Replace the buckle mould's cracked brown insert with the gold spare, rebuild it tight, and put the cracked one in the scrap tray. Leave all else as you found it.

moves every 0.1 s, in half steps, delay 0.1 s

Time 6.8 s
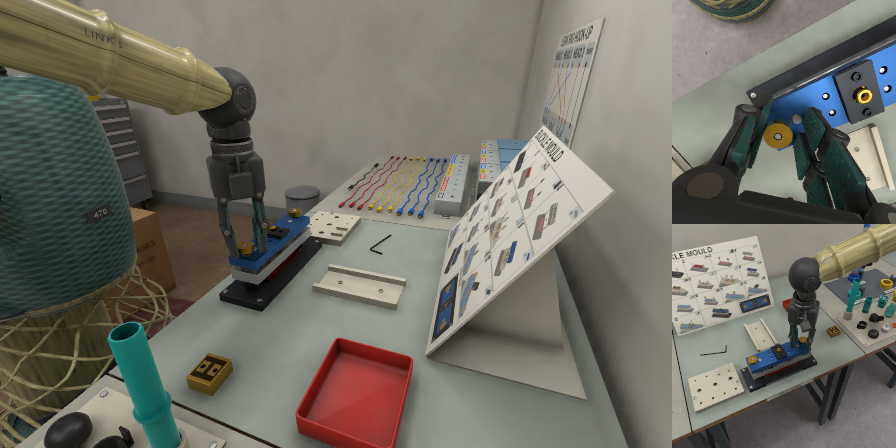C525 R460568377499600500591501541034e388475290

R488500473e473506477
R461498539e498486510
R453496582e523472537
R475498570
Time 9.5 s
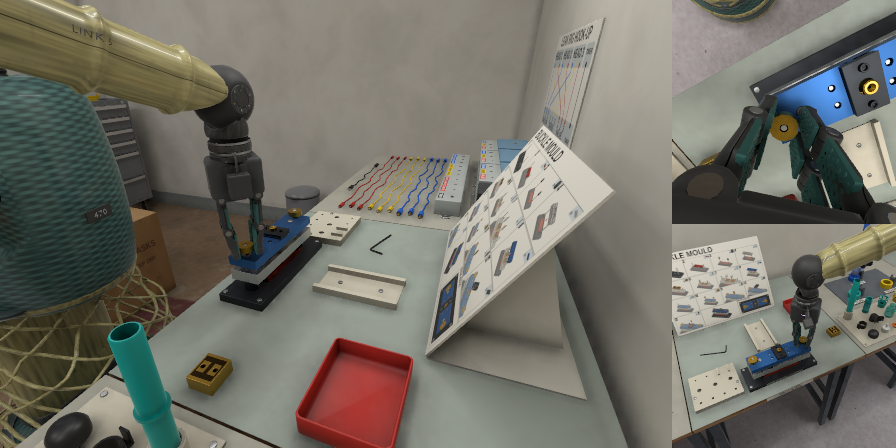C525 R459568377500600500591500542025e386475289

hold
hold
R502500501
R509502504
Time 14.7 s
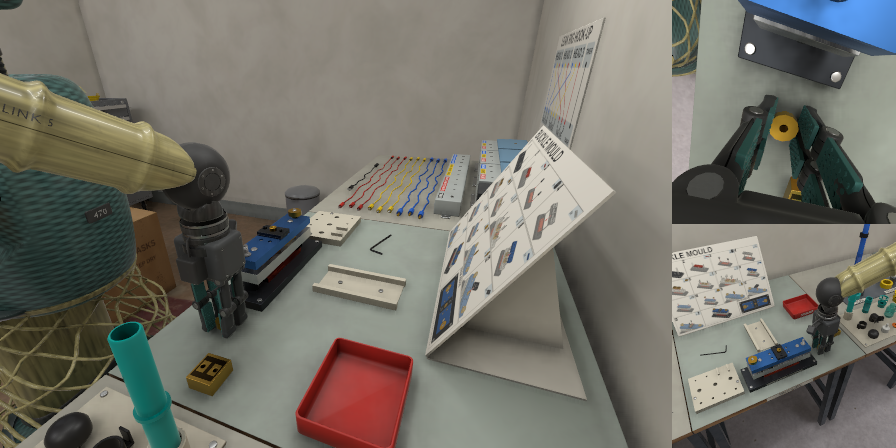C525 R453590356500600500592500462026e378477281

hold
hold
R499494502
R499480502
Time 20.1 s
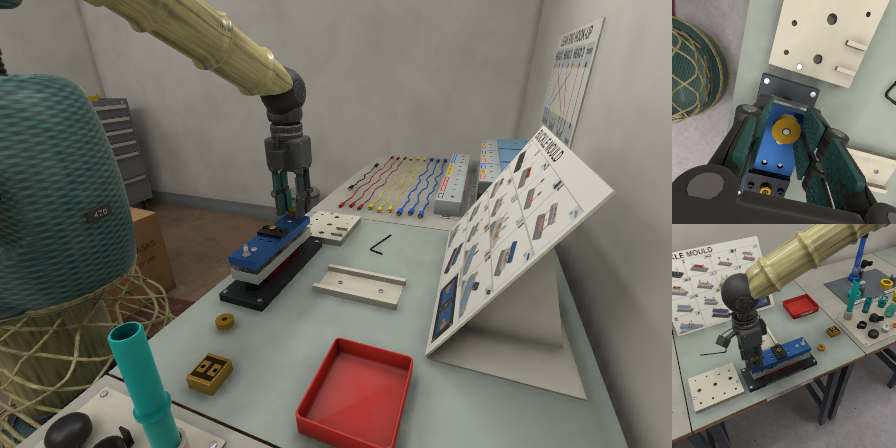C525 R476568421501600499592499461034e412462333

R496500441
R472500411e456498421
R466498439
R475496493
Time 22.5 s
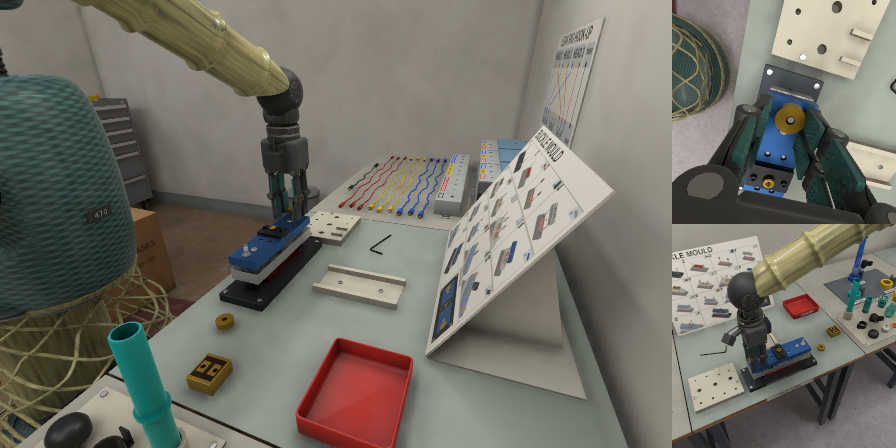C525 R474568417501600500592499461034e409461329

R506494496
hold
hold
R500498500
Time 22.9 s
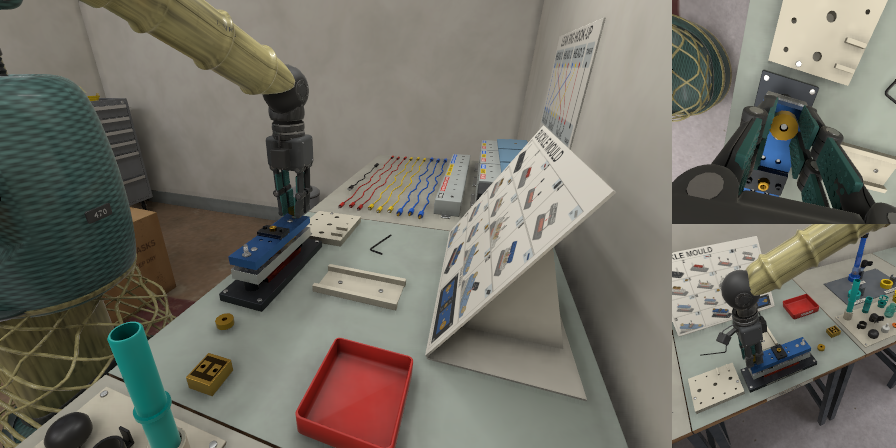C525 R476567418500600500592500462025e410462330

R500496500
R500494500
R499494502
hold
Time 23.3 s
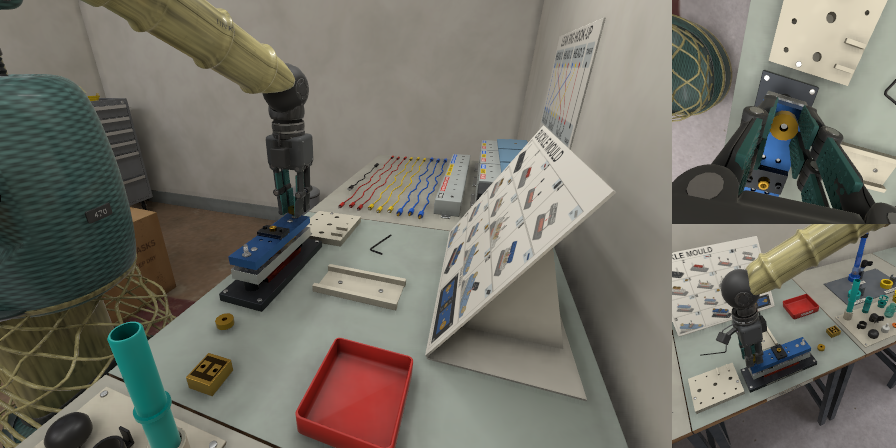C525 R476567418500600500592501462025e410462329

R500500500
hold
R500496500
R500482500
R503470508
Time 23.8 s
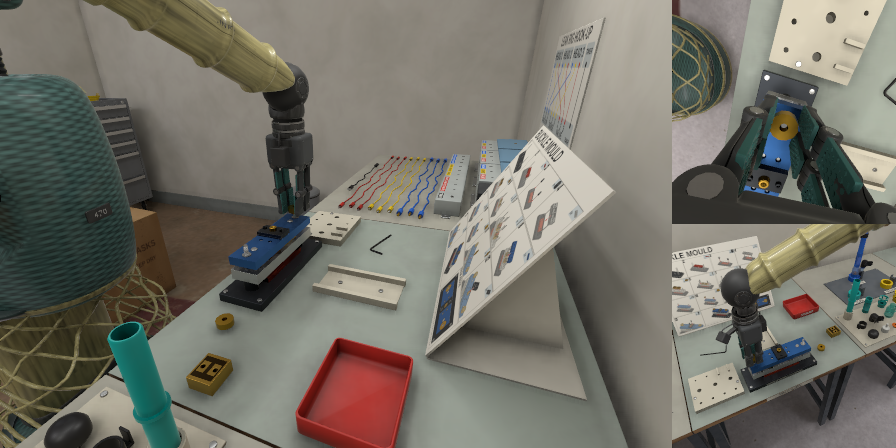C525 R476566418500600500592501462025e410462330

R512472532
R524490559e528504550
R534524581498500499500e548520569
R537556584e557534578
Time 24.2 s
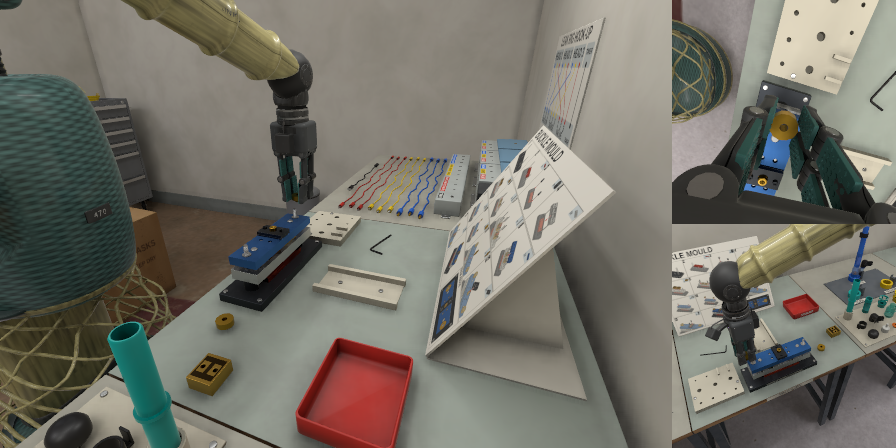C525 R478561425499600500592501462025e412461335

R529578568e554540566
R517586545e545540546
R508574521
R503558508
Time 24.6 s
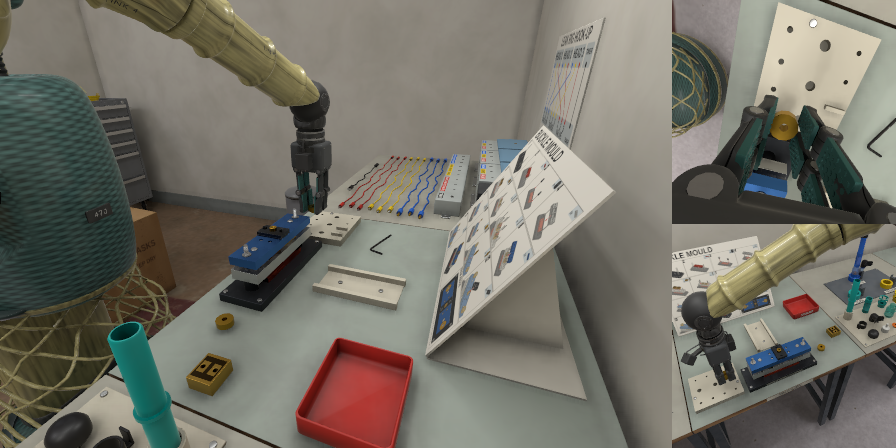C525 R485577439499600499592500462025e424469350

R501538503
R500524500
R498512499
hold
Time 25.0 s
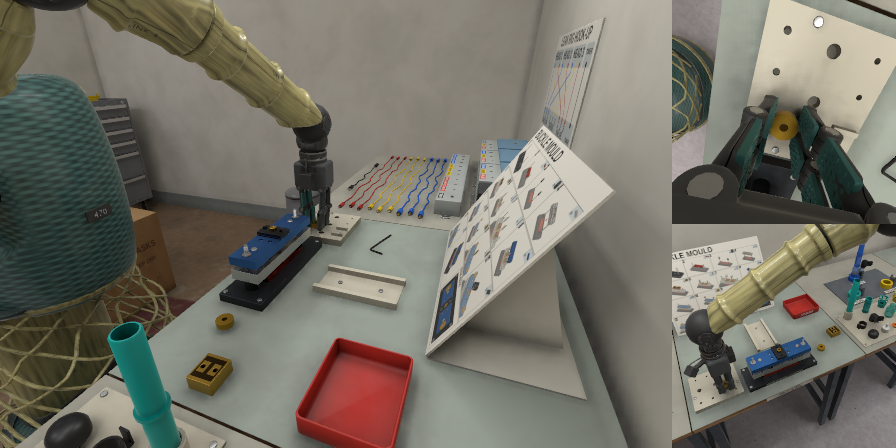C525 R486586440500600500592500462025e427473352

hold
R500500500500500500500
hold
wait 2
R500500500500500500517
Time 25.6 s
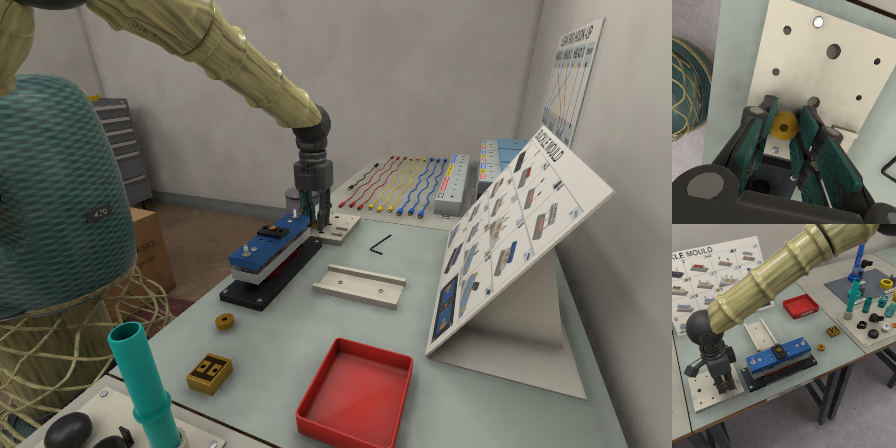C525 R486586440501600500592500462025e427472352

hold
hold
hold
R500498500
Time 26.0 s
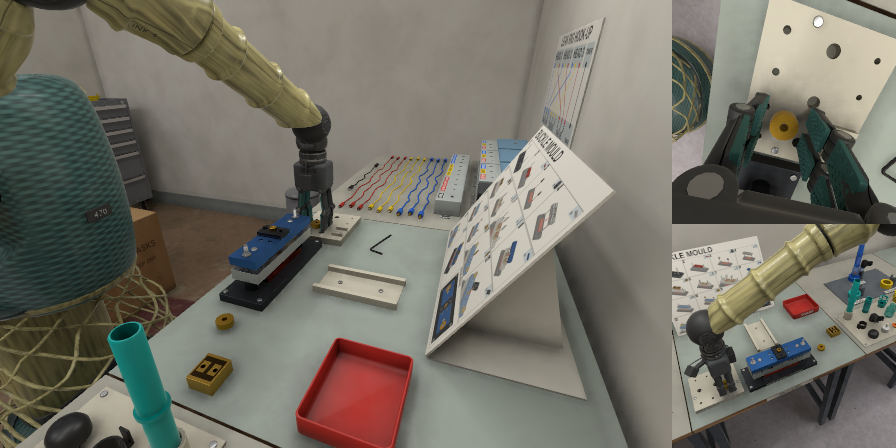C525 R486586440501600500592500462042e427472352

R500484500
R498464499500500500532
R492434488
R488412473e462464461
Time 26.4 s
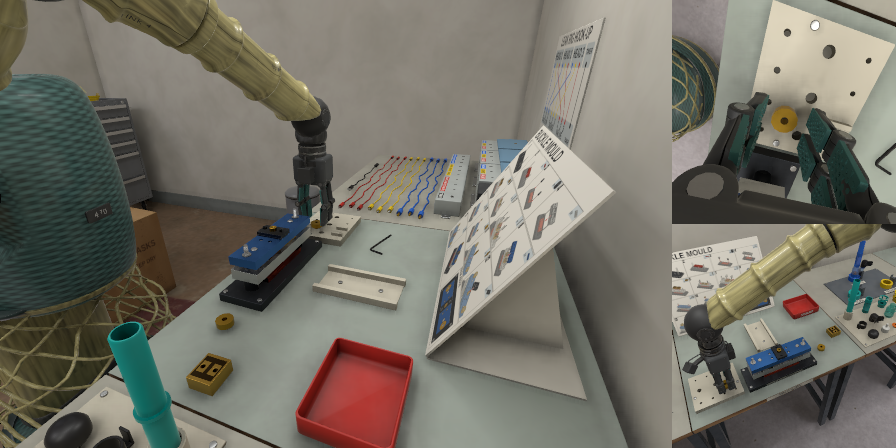C525 R485580440500600500592500462050e425470352

R479410445e453462438
R468424420e442462419
R459444401e435468410
R454464392e433480405
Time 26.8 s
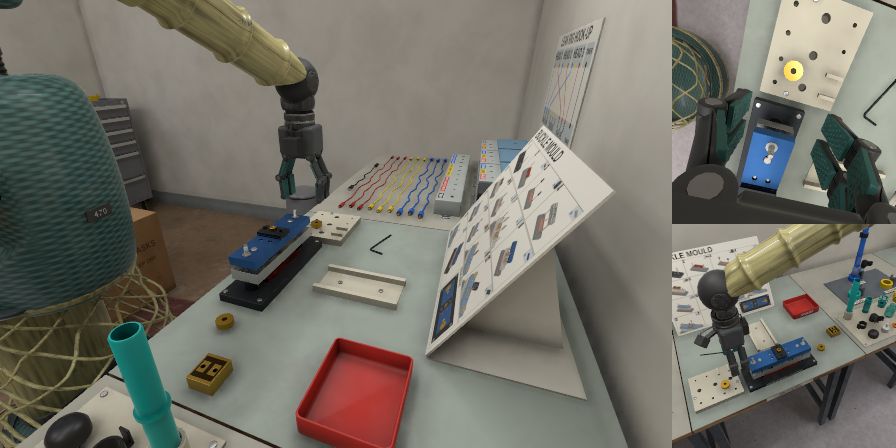C525 R480562426501600500592499462074e414462339

R455484390e437490406
R457502395e443498411
R465520417e460508432
R475536443
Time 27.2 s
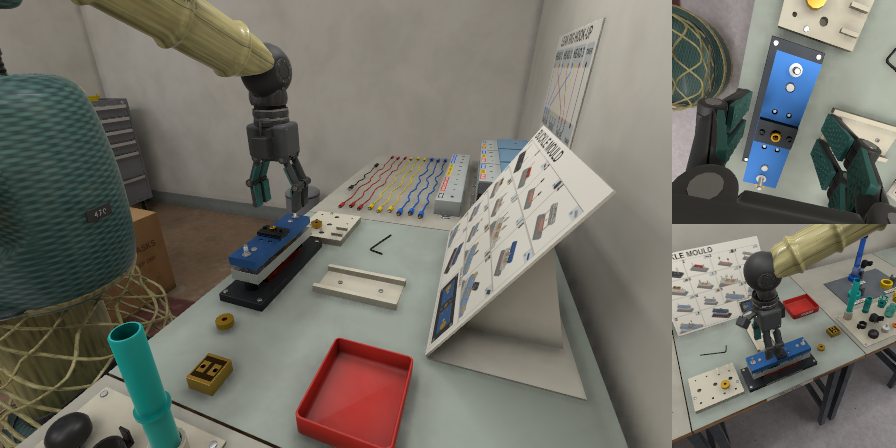C525 R470560403501600501592499462074e400459318

R487540470
R495534491
R500532500
R499532502
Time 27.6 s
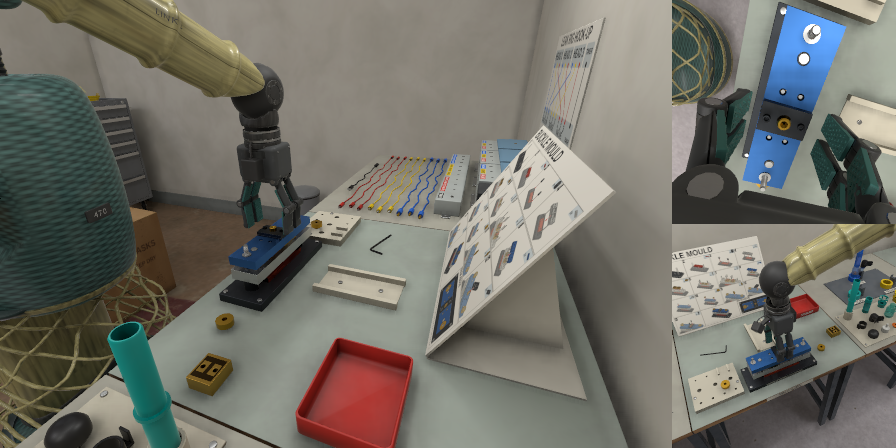C525 R467568398501600500592500462074e398461313

R498526499
R500518500500500500460
R499510502500500500460e508510497
R499504502500500500460e503508497
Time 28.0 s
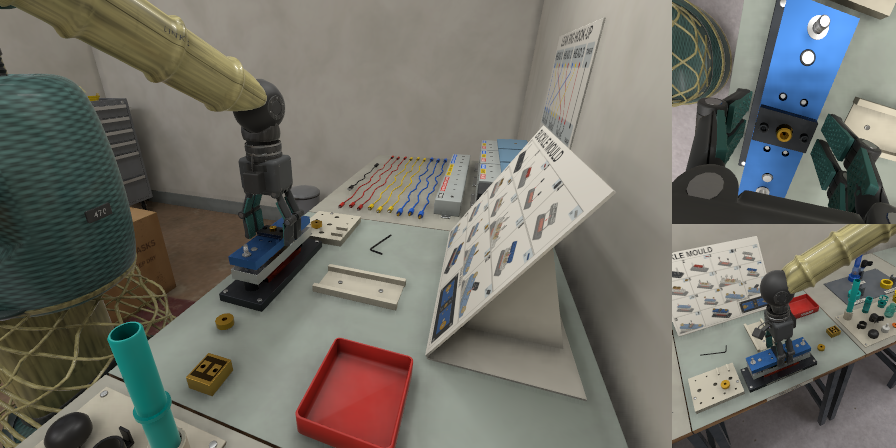C525 R467573398500600500592500461071e400462314

R500500500500500500460
R500500500500500500490
R500500500500500500490
R500500500500500500490
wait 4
R500488500
R500474500
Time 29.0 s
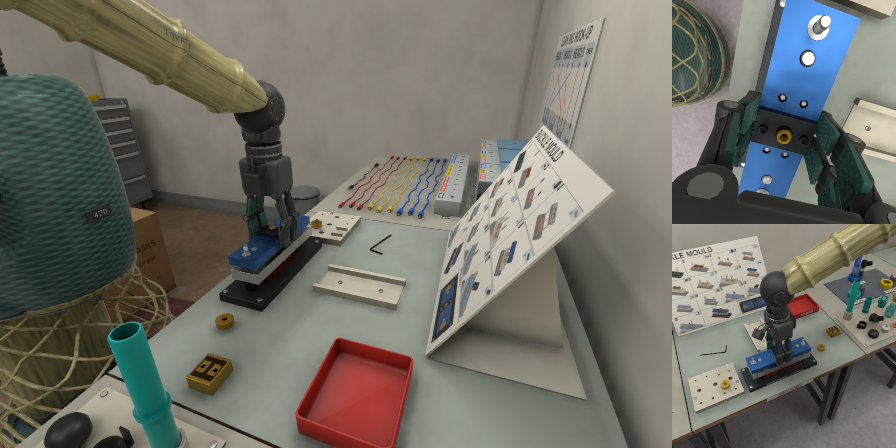C525 R467573398500600500592500462056e400463313

R499462502
R499458502
R500458500
R505462498e492494494
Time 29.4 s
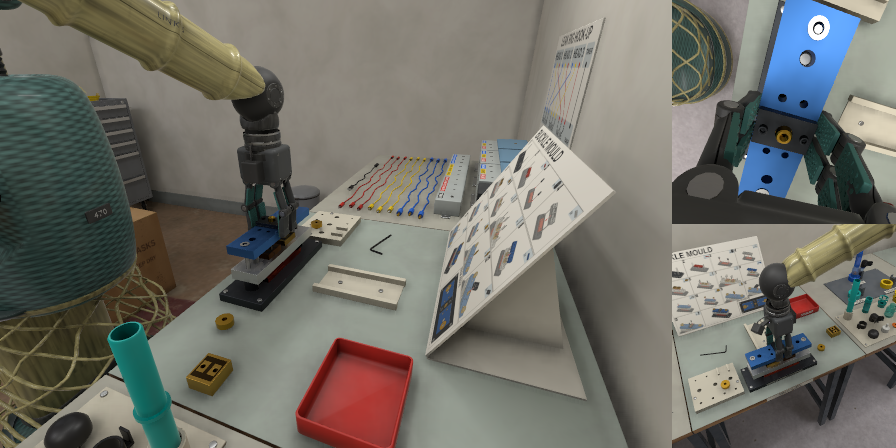C525 R467567398500600500592500462056e398461313

R524470491e502504495
R548484482e512512499
R571502473e525526502
R585518466e538536504
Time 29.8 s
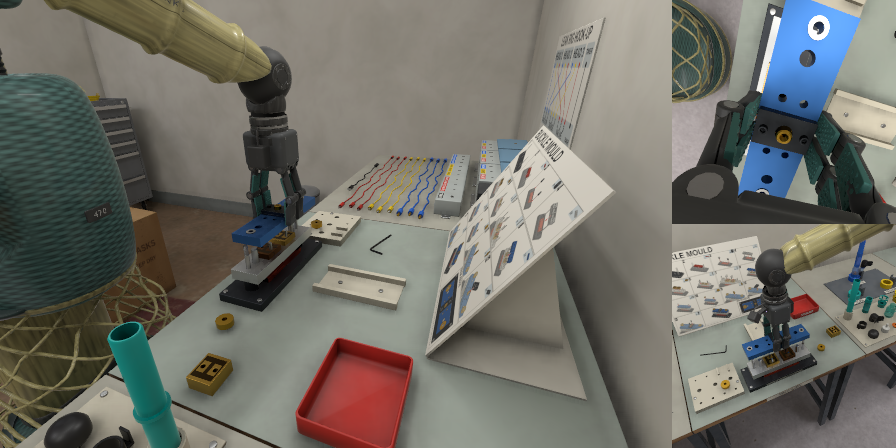C525 R473561395500600500592500462056e398461312

R586540464e545542507
R577558469e547546508
R555570479e542546508
R535572485e534540507
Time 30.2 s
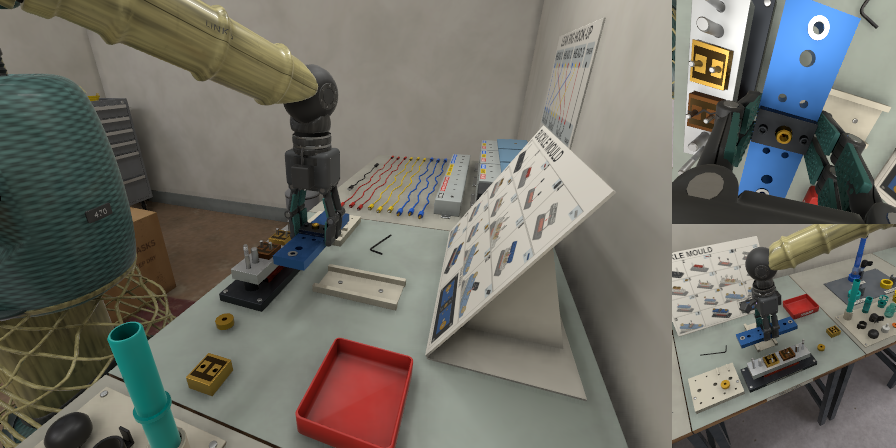C525 R491570388499600500592501462056e407471313

R517558492e524530504
R507544499
R499530502
R499520502
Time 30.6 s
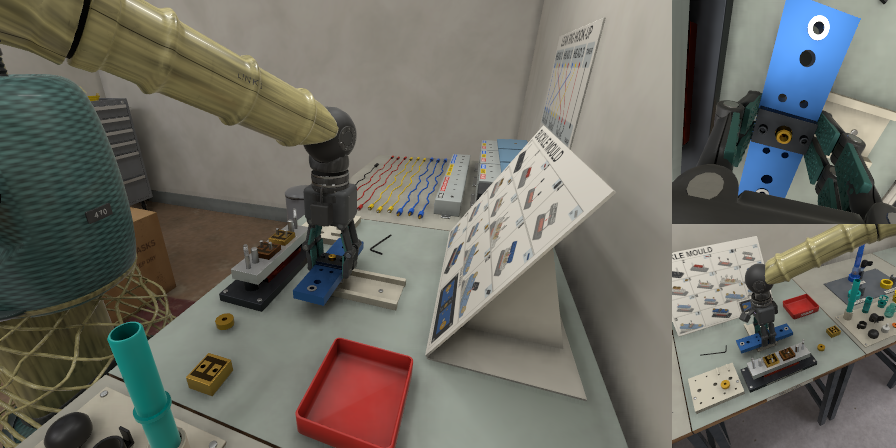C525 R496584385500600500592500461056e413478314

R499508502
hold
hold
R500496500
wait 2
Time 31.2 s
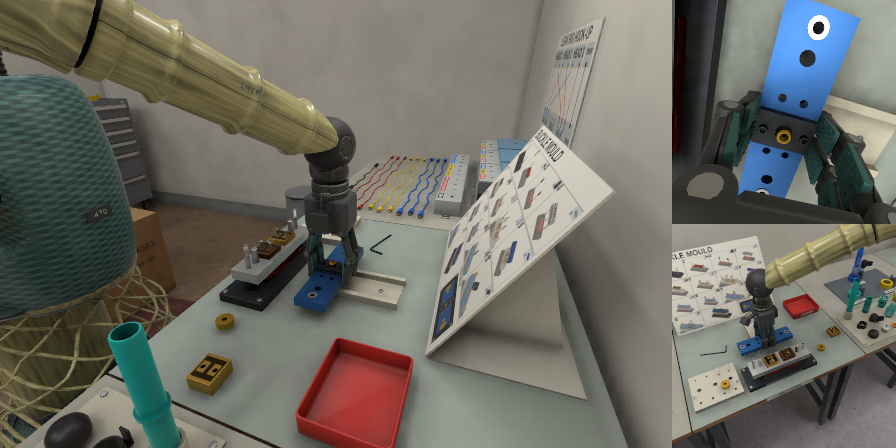C525 R496586385500600500592500461056e414479314

hold
R499500502500500500514
hold
hold
R500500500
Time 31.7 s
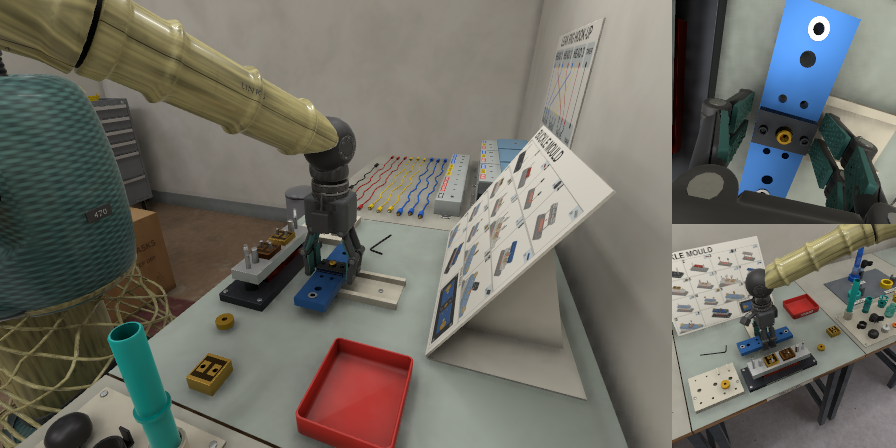C525 R496586386500600500592500462070e414479314

R500496500
R500484500
R498468499
R498456499
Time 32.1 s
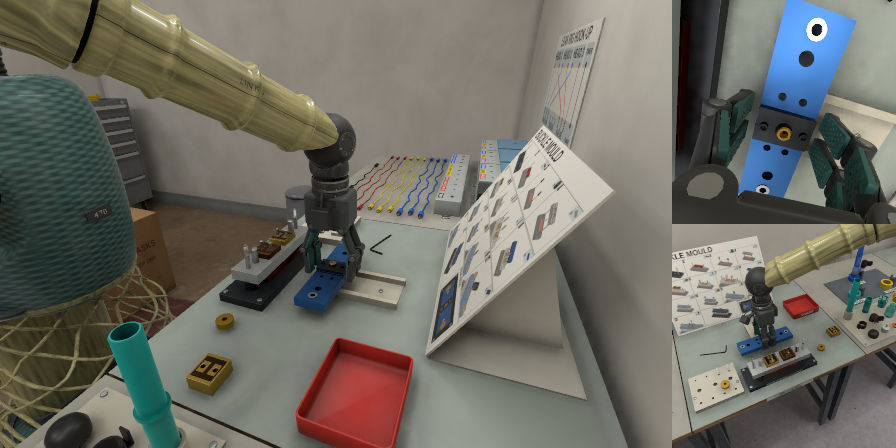C525 R496584386500600500592500462070e414478314

R491446505e482478496
R472438514e472468494
R444436523e461458494
R419446534e455454493
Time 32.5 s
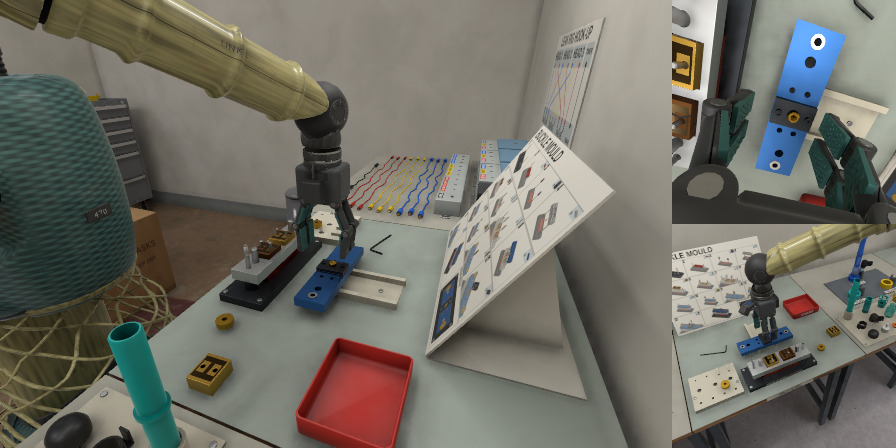C525 R492572387500600500592500462070e409472314

R411458537e456456496
R417472533e464464497
R434482525e474474499
R457492518e485484500
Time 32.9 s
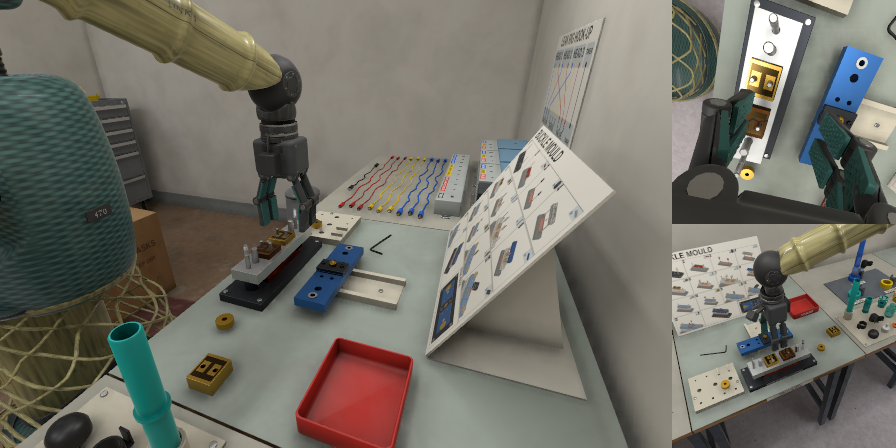C525 R474564395501600500592499462070e399463313

R475496511e494494499
hold
R497500501
hold
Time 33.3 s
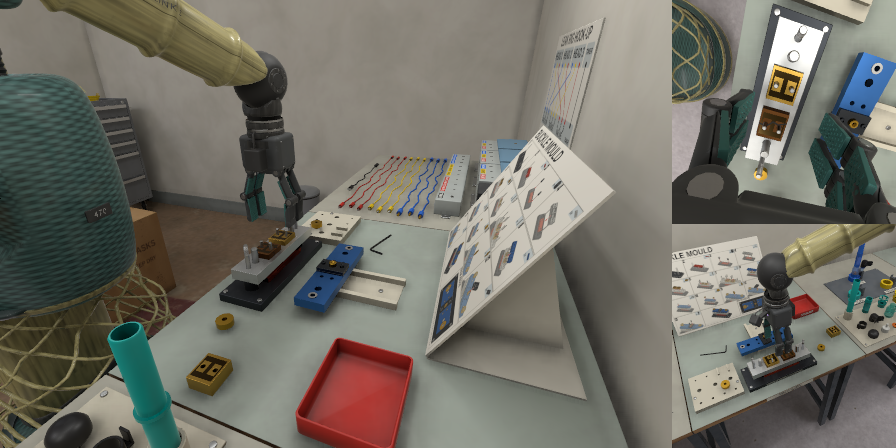C525 R469563397500600500592500461070e397460313

hold
R491508490500500500483
R483516479
R477524472
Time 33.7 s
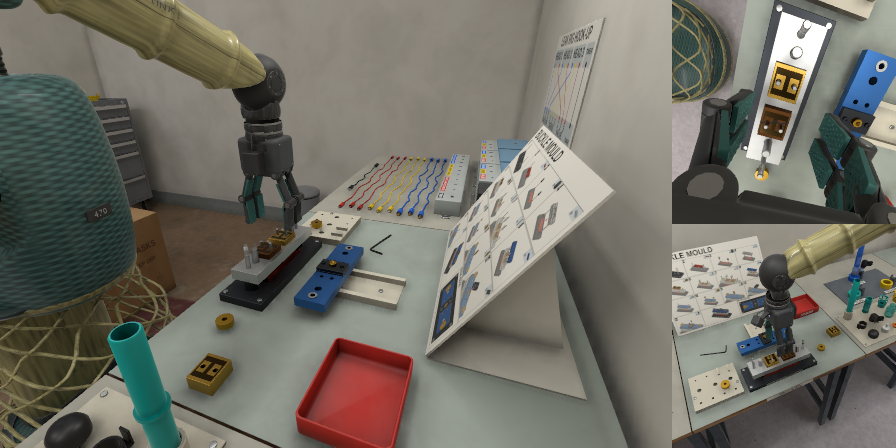C525 R468564395500600500592500461067e396460312

R479530473
R488534484
R495536496e512516497
R500534500e515516500
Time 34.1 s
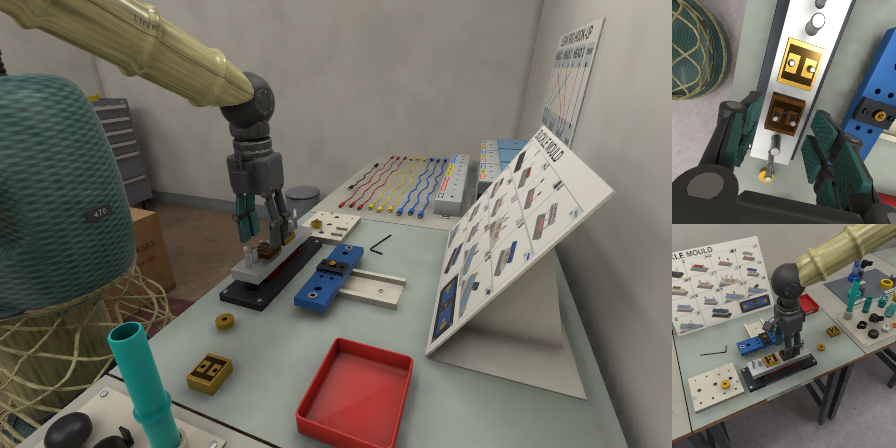C525 R464571391500600500592500461053e394462308

R500526500e512510503
R497512501e507504503
R499504502
hold
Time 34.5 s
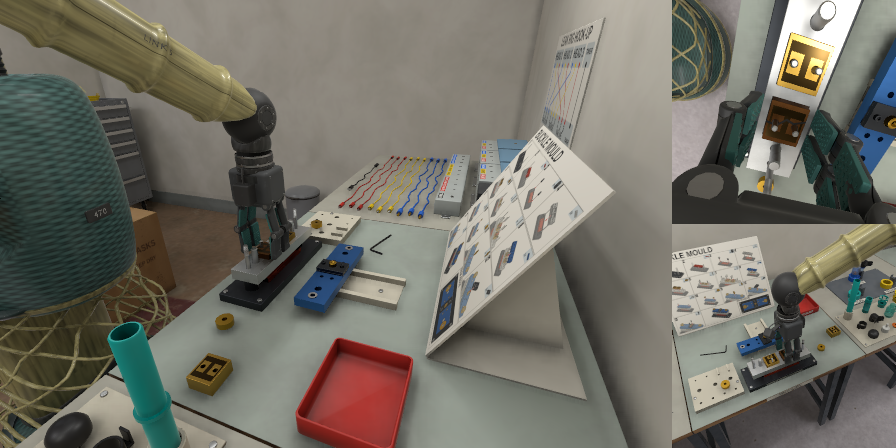C525 R464576391500600500592500461053e397464308

R500500500500500500460
R500498500500500500460
R500498500500500500460
R499500502500500500462
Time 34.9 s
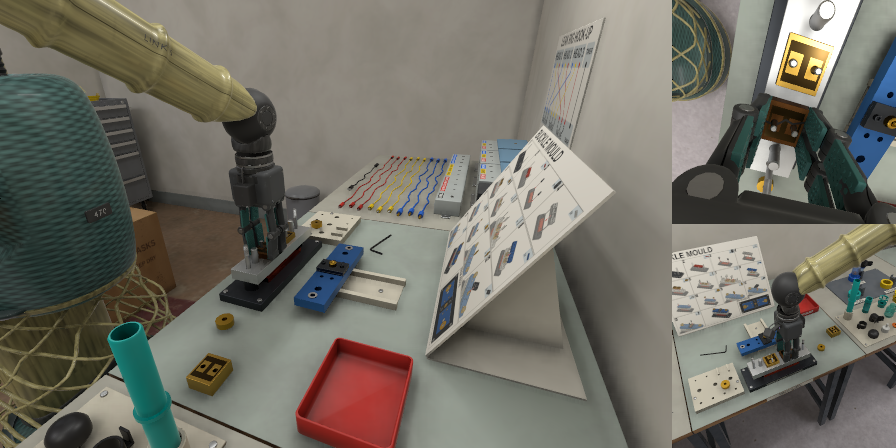C525 R464576391500600500592500461037e397464308

hold
hold
hold
R500482500
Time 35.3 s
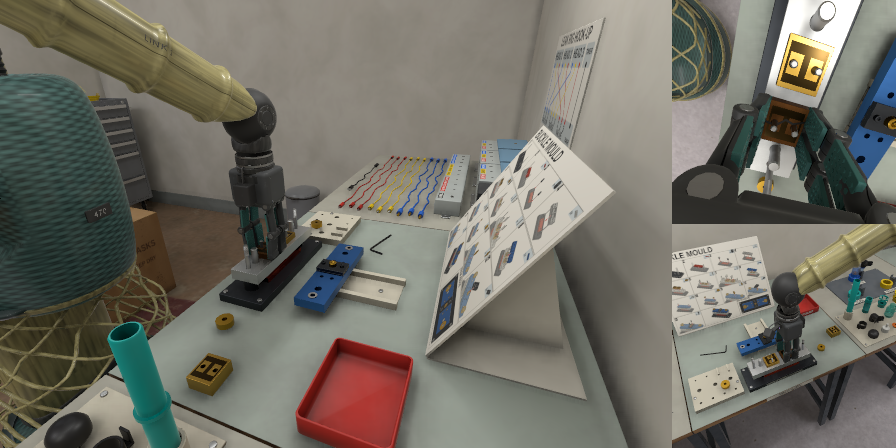C525 R464576391500600500592500461037e397464308

R500462500
R500436500e476482496
R501414498e468478494
R502396495e461474494
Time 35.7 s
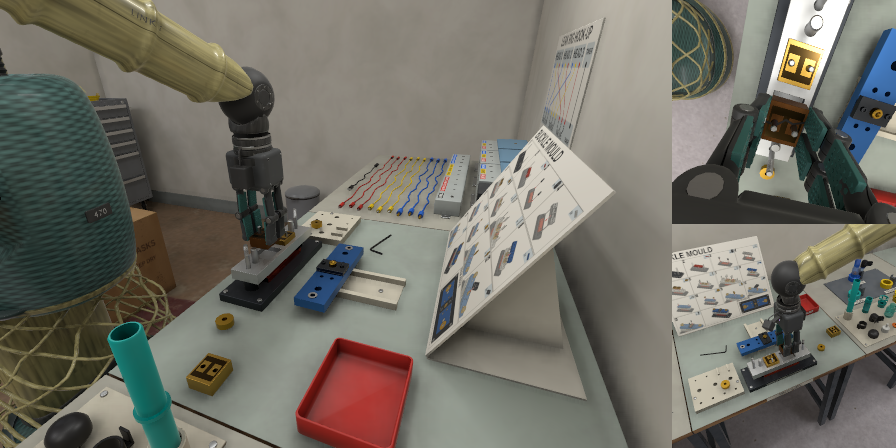C525 R464566391500600500592500461037e394461307

R501384492e457472494
R505382485e458474492
R507388475e460478491
R509412460e463488484
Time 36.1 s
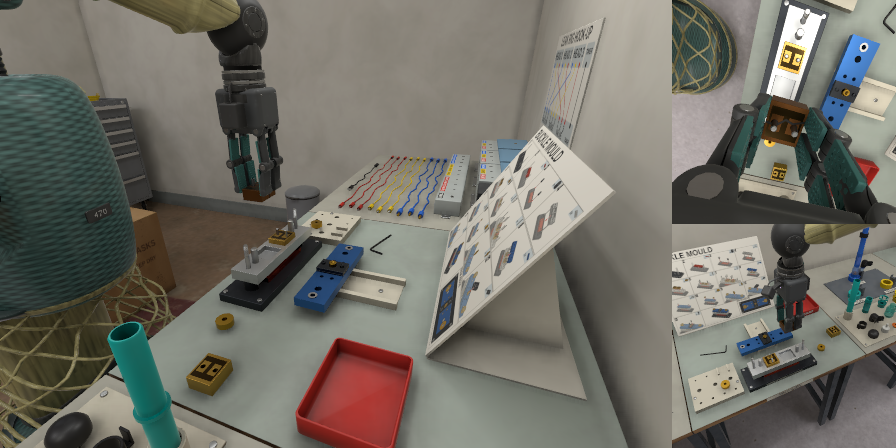C525 R465541388500600500592500461037e384456305

R512444444e469500475
R515494428e481518465
R516540420e489532456
R514572423e498540455
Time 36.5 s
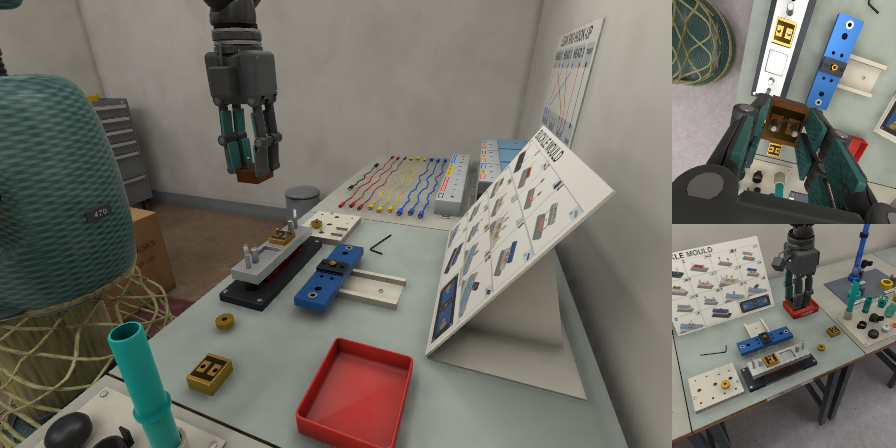C525 R467534374500600501592500461037e377456299

R514588430e503544460
R512596438e507546464
R511600441e510546467
R510602443e511544470
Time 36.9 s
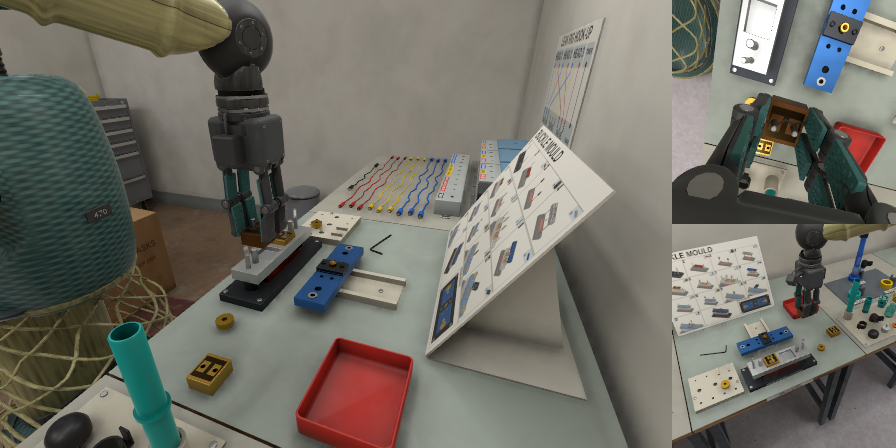C525 R470554359500600501592500461037e377466290

R509602449e514546473
R507596455e515546476
R507590459e515540481
R505570469e513532486
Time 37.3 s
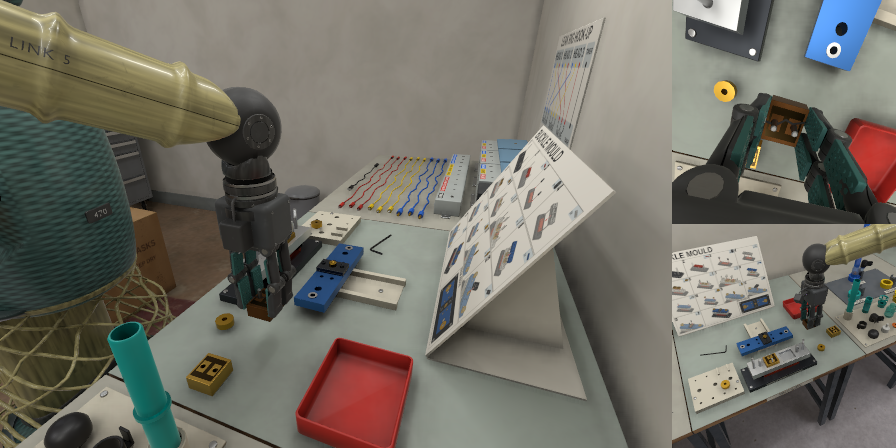C525 R472576348500600501592501462037e380476284

R503552479e510524491
R502534490498500499500e508516497
R501522498e509510500
R499510502e504502502
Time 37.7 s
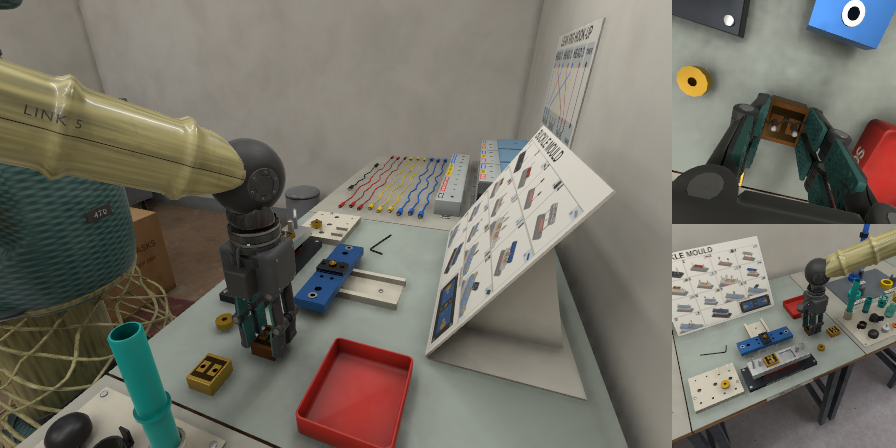C525 R473588344500600500592500462037e383482281

hold
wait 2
R500498500
hold
hold
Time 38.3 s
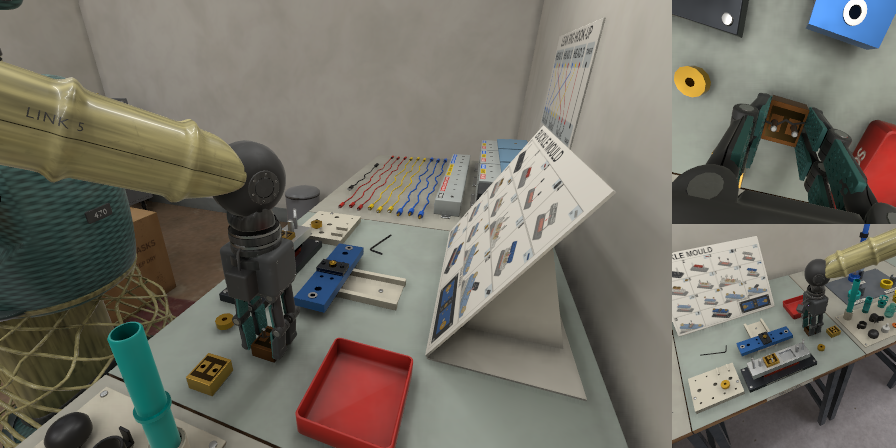C525 R473588344500600500592500462037e383482281

hold
R499500502500500500515
hold
hold
hold
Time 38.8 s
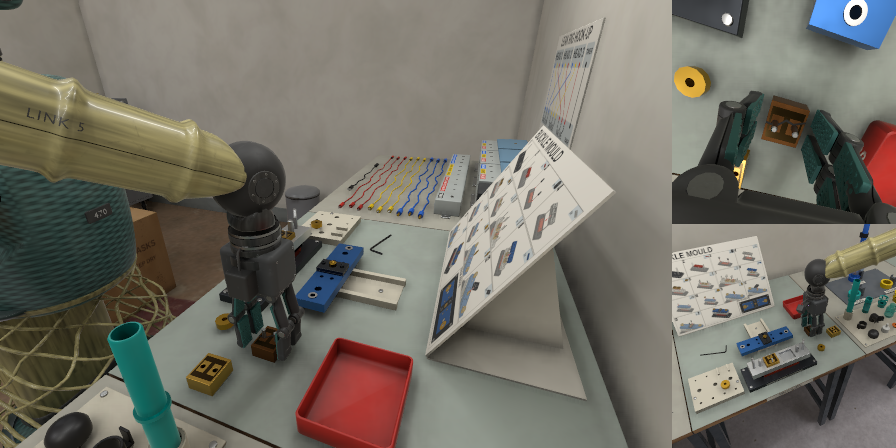C525 R473588344500600500592500462053e383482281

hold
R500492500
R499482502
R499470502
R500462500500502500505
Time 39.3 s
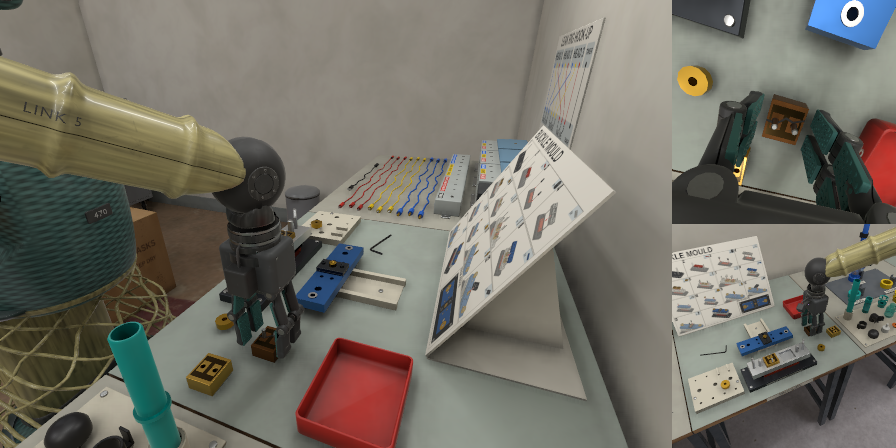C525 R473586344500600500592500462053e382481282

R496456498500530500500e481478503
R490452493500566500500e476464509
R485456489499588502500e471454516
R482466487499600502500e471452520
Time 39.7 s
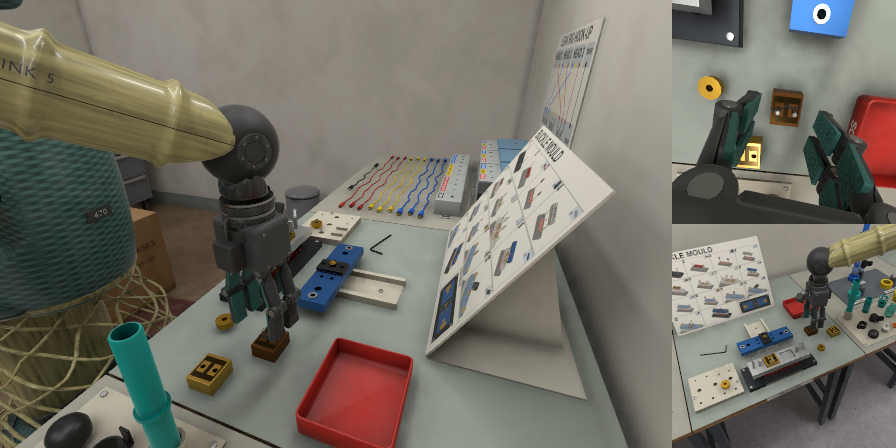C525 R472577343500600500580500440058e378476283

R478478486499604502500e471452522
R479482484500604500500e472450525
R479486484500604500500e473450527
R478488486499606502500e475450531
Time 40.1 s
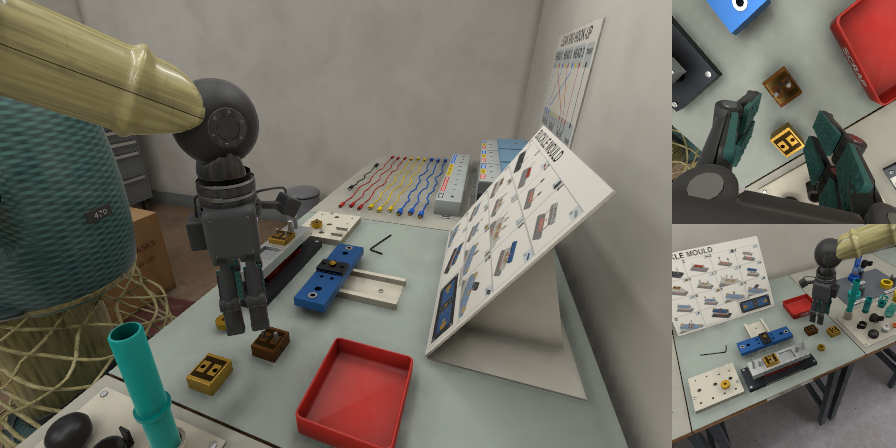C525 R467571340500600500514500401058e371465287

R477492483499606502500e477450536
R477496483499604502500e479448541
R478500486499604502500e483448547
R478504486500604500500e487448553
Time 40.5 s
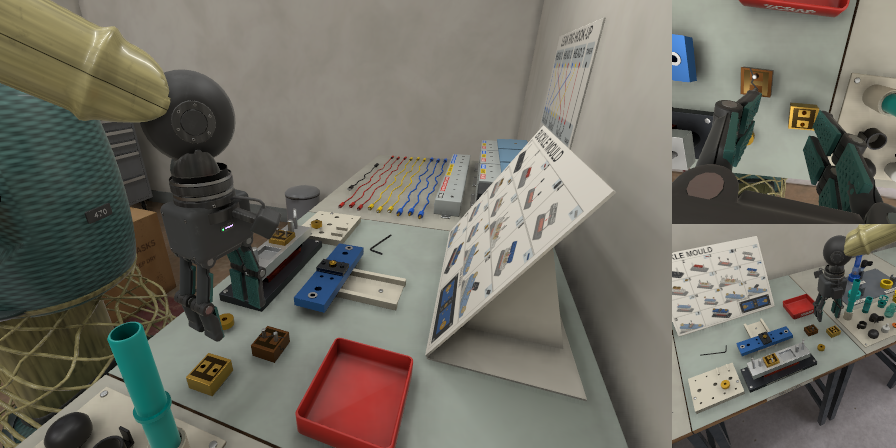C525 R462569336500600500438500421058e366454295

R479508484500604500500e494450558
R479512484499602502500e500452564
R482520487499592502500e509462563
R487524490498576499500e515472555
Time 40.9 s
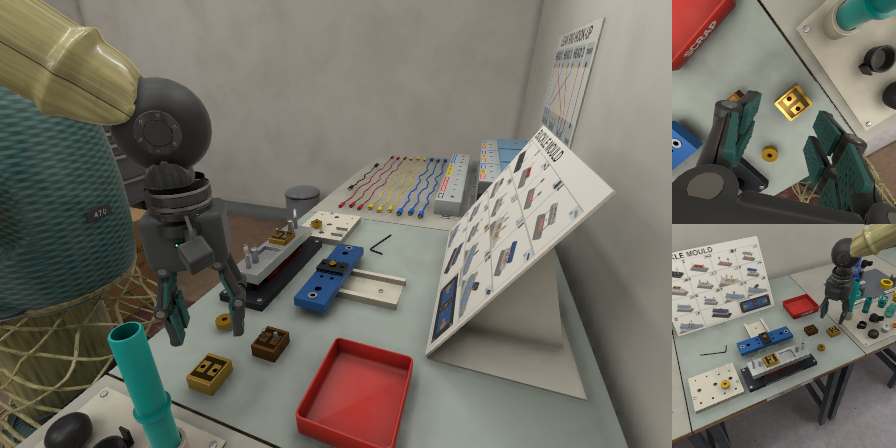C525 R457571332500600501401500490058e365443308

R492524494500554500500
R496520498500534500500
R498512499499516502500
hold
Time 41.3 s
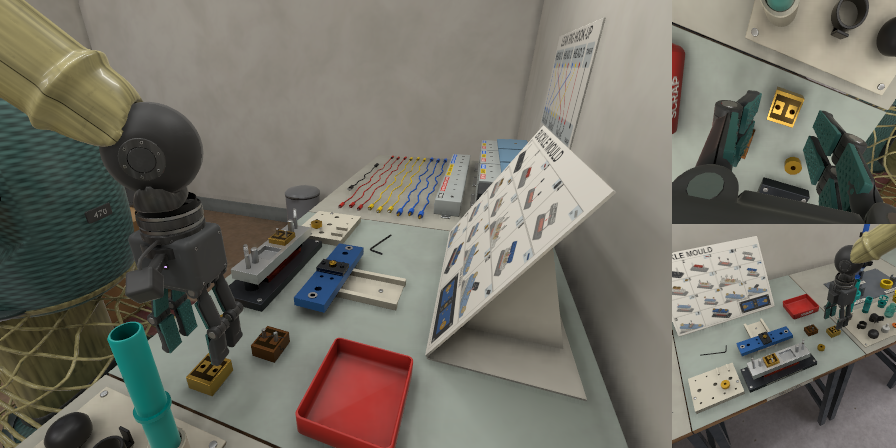C525 R455577331500600500406500534058e368438317

R500500500500500500500
hold
R500502500500500500495
R499512502
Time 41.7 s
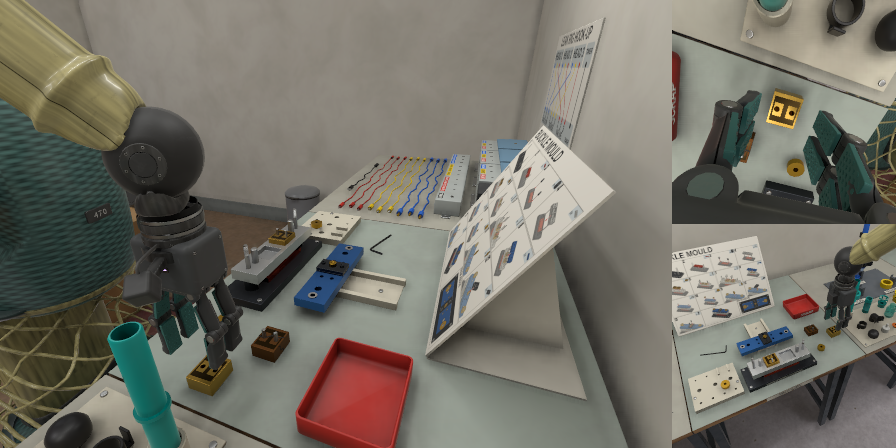C525 R455577331500600500407500536058e369438318

R499528502
R500538500e524512500
R500538500e523514497
R500530500e520512500
